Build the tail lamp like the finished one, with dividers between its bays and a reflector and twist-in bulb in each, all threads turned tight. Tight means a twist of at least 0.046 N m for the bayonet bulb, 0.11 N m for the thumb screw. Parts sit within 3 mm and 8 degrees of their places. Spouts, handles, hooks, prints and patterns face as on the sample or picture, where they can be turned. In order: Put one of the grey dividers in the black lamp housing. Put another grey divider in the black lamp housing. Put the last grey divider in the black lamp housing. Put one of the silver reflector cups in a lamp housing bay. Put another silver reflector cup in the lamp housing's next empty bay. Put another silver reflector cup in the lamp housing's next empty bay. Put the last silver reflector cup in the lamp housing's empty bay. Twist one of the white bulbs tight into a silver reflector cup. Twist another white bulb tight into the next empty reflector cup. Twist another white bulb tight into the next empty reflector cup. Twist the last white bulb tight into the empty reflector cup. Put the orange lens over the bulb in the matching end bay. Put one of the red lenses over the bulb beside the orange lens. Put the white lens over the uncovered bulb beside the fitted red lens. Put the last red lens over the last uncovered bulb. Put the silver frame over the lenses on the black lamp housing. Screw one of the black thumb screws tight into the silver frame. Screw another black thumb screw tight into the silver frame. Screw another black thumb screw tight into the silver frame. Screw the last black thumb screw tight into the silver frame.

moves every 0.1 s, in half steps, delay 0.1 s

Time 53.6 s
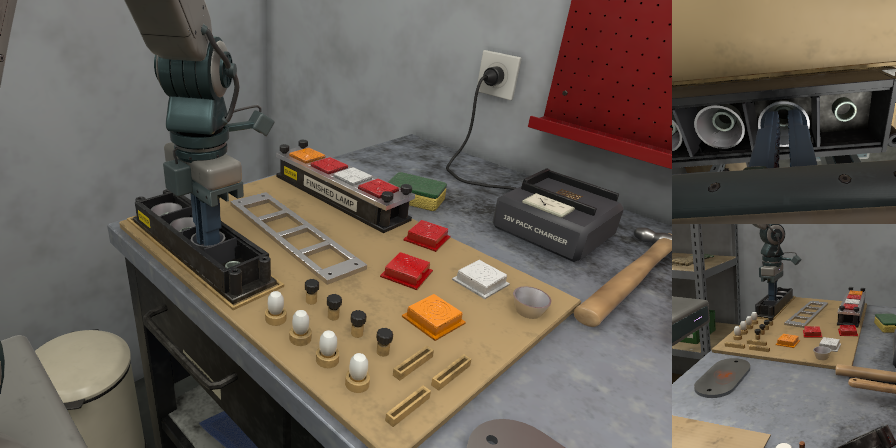C529 R462595408500600500568500427008e453473348

hold
hold
R500502500500500500495
hold
hold
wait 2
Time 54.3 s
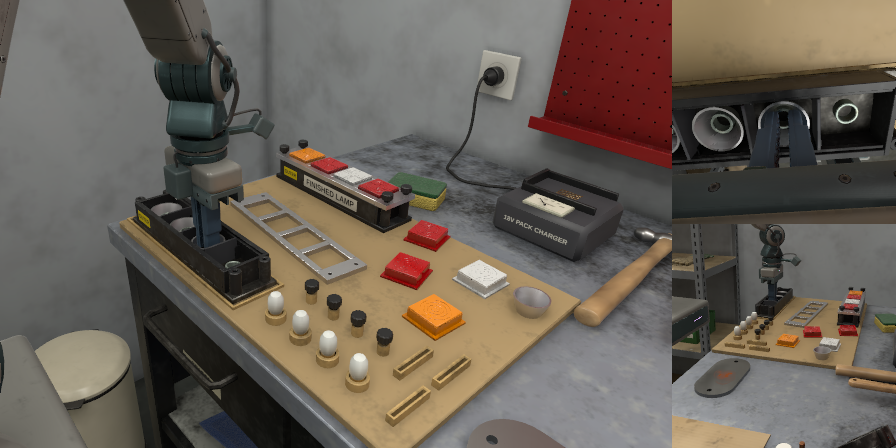C529 R462595408500600501568500427007e453473348

hold
R500498500
R502486501
R503464500
R506432499
